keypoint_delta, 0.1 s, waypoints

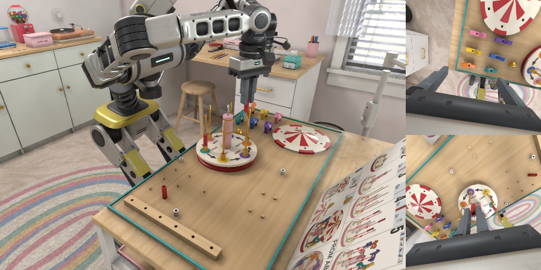R 126 291 715, -1 100 1, -85 0 -53, 13. L 231 342 1063, 0 100 0, -56 0 -83, 110. Base. Camera 527, 0 50 87, 100 0 0

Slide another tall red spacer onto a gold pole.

R510511507497499498504500503 L500499500500501499500501499 B500500500
